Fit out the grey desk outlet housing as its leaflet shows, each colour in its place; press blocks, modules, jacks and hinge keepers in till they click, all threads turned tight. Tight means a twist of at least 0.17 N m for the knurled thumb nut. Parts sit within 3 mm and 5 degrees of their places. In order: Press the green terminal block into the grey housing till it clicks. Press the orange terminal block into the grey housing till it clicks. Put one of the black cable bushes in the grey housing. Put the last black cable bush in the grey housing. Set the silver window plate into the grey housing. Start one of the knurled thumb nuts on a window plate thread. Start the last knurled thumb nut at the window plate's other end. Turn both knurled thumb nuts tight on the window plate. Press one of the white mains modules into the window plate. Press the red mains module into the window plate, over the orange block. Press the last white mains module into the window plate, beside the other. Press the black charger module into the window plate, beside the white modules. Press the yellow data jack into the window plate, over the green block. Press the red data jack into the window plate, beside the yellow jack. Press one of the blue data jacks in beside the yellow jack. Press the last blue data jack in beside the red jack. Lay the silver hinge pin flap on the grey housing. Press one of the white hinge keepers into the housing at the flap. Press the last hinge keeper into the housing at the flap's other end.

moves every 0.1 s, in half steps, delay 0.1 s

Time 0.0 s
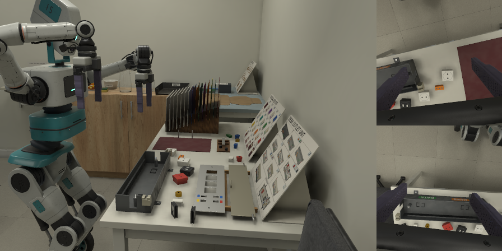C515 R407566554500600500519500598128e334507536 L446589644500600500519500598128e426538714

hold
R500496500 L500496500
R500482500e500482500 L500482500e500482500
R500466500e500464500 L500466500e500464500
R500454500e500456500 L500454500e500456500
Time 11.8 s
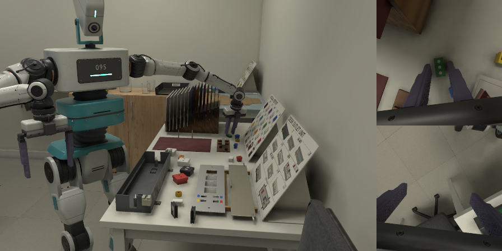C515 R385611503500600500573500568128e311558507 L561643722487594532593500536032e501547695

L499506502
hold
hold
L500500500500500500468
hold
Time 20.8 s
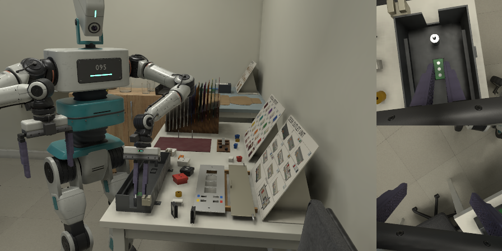C515 R385611503500600500573500568128e311557507 L455644525496594466401500510019e494555608

hold
hold
hold
hold
L501502503
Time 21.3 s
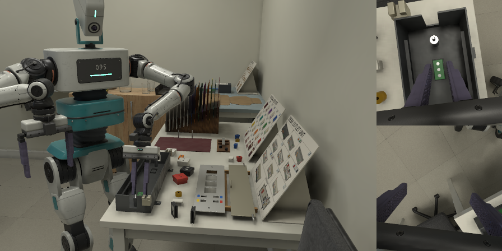C515 R385611503500600500573500568128e311557507 L454643525496594466401500510030e494554608

hold
hold
L502480501
L502458501502498501500
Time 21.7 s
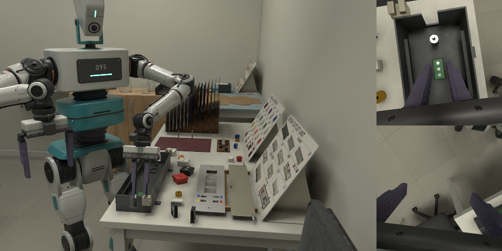C515 R385611503500600500573500568128e311557507 L454642525496594466401500510030e494554608

L502438510505490503500
L503428521510478507500
L509440537517458510500
L513462551524442514522e505472503
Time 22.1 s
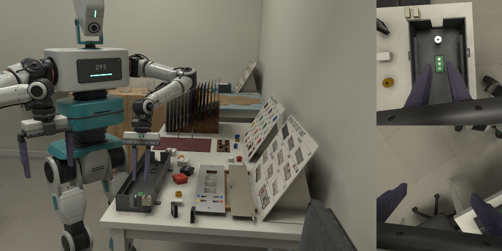C515 R385611503500600500573500568128e311557507 L455628528497595470400496498030e497547610

L513480557527434513500
L513490557527434508500
L512498554526438506500
L510498549522442504500
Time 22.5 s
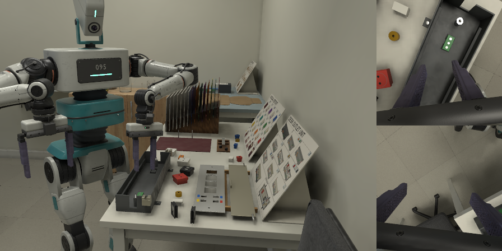C515 R385611503500600500573500568128e311557507 L458624541499599488414493450052e498543611

L508500539517454502500
L507500528513468500500
L504502515507484499500
hold
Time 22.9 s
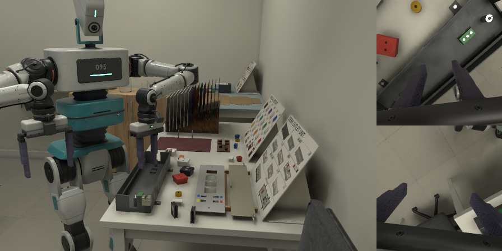C515 R385611503500600500573500568128e311557507 L460624548500600500434500425052e499543611

hold
hold
B500500503
B502500513
B504500528
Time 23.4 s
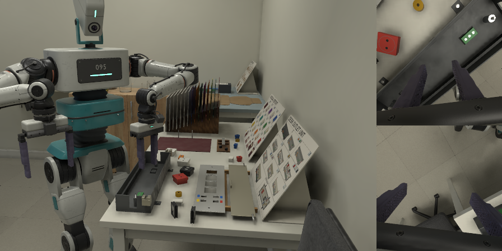C515 R387611503500600500572500570128e313557506 L461624550500600500435500424052e499543613

L502500501 B506500542
R504500502 L504500502500498500500 B508500553
B509501562
R503500499 B510501569
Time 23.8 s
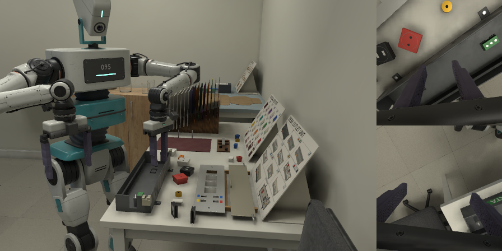C515 R408611503500600500560500580128e335557494 L474624561500600500448500414052e502543629

B510501572
B510500571
B510500567
B509501561
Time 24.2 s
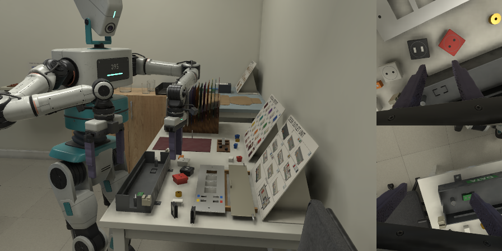C515 R438611508500600500541500591128e368558484 L489624579500600500468500405052e501543652

B508501553
B506500542
R498500499 B504500528
R496500498 B502500513
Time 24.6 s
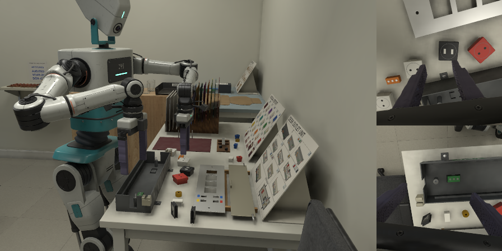C515 R454611515500600500529500596128e389558481 L496624592500600500481500402052e498543666

R496500498 L499500497
hold
hold
hold
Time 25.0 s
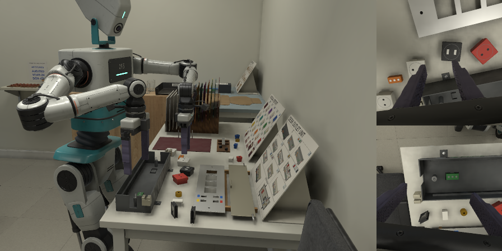C515 R454611515500600500529500596128e389557481 L496624592500600500481500402052e498543666

L494500535
L490500571
L489500592
L486500598500502500500
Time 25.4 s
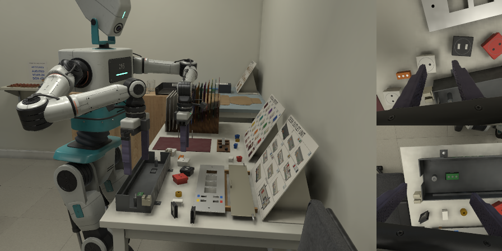C515 R455611515500600500529500596128e389557481 L495624602501600500481500402052e498543673

L486508600
L485518597e479498590
L486540580e479508572
L493558556501502503500e483520545
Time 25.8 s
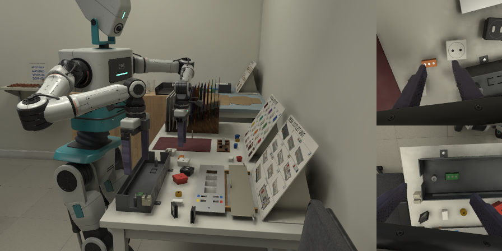C515 R455611515500600500529500596128e389557481 L492627623501600499480500402052e495543695

L497560530
L500548509
L499526502
hold
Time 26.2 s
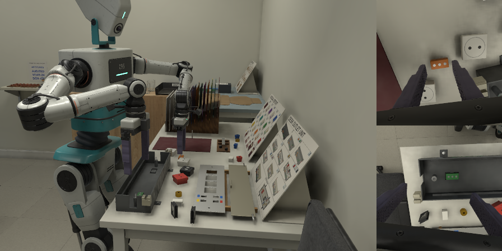C515 R455611515500600500529500596128e389557481 L491639629499600500479500402052e493548700

hold
hold
L499514497501498498500
L499528497
L498530499500498500500
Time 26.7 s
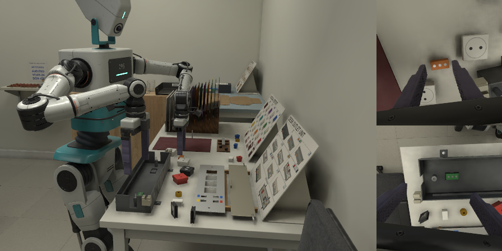C515 R455611515500600500529500596128e389557481 L491640629500600500480500402052e493548700

L500522500
L500514500
hold
L500502500
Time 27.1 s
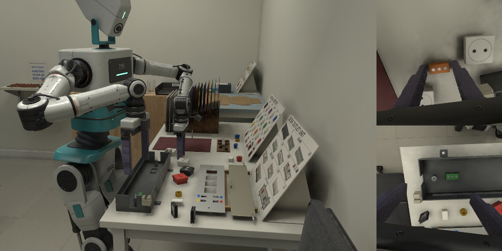C515 R455611515500600500529500596128e389557481 L491645629500600500481500402052e493551699

L500500500500500500460
L500500500500500500460
L500500500500500500460
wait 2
L500500500500500500460
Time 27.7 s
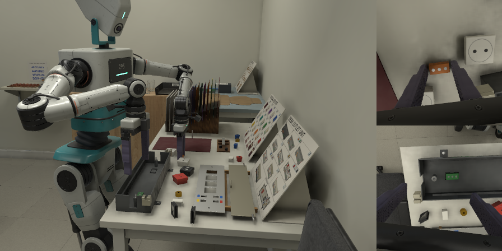C515 R455611515500600500529500596128e389557481 L491646629500600500481500402039e493551699

hold
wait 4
L500464500
L498426499
L493408492
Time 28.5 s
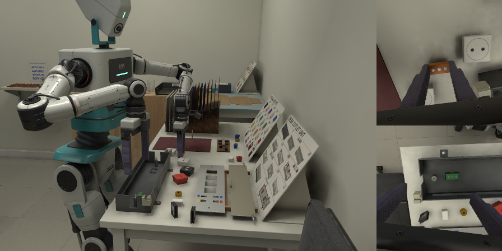C515 R455611515500600500529500596128e389557481 L491640628501600500481500402039e493550699

L484410479501498503500
L467432453503498504500e519468451
L451458432505496504500e525482419
L443480420505494504500e524492403
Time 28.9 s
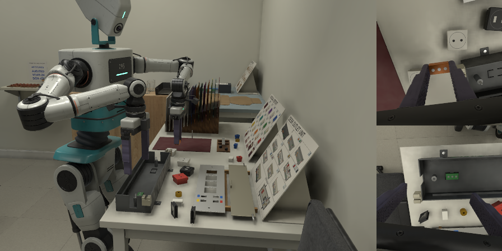C515 R455611515500600500529500596128e389557481 L485623621499600501482501402039e495542696

L440494416502494505500e515504394
L438500417502496505500
L438502417502496505500
L440516418503494504500
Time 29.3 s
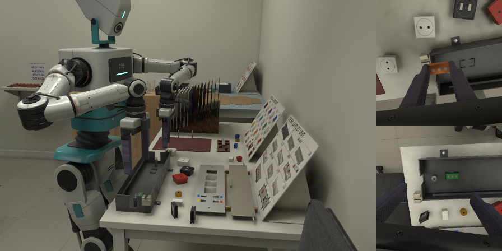C515 R455611515500600500529500596128e389557481 L472622603495600504486503401039e498542673

L445532425501496503500
L463558447499498502500
L481574471499498502500
L492568489
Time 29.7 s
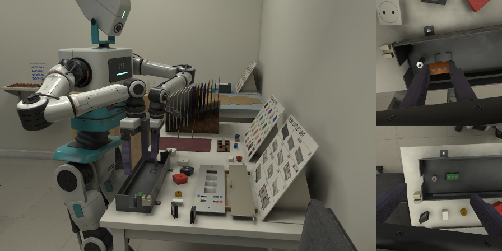C515 R455611515500600500529500596128e389557481 L462631589493600506489505401039e496548654

L497552496
L500528500e498510499
L502508501e502498501
L502500501e502496501
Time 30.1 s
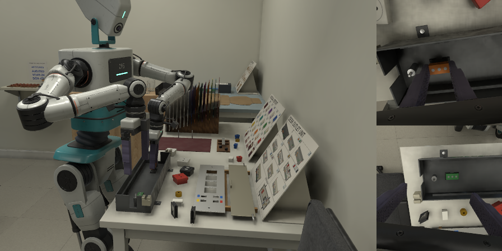C515 R455611515500600500529500596128e389557481 L461640588493600505489505401039e494555652

hold
hold
L500508500
L498516499
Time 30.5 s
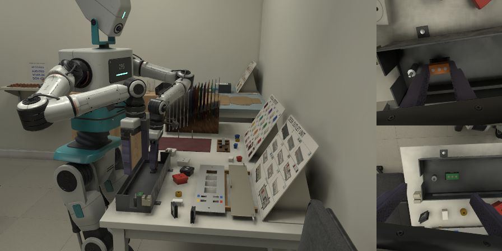C515 R455611515500600500529500596128e389557481 L461641588493600505489505401039e494555652

L498516499
L500512500
L500506496
L501502489
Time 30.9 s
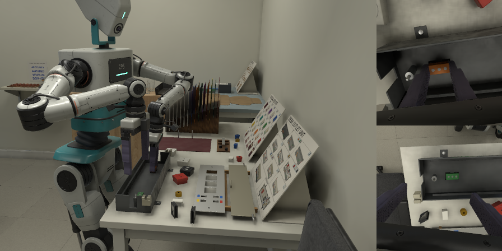C515 R455611515500600500529500596128e389557481 L461644588493600505489505401039e493556651

L506502492
L511504496
L511506496492500494500
L506508496491500487500
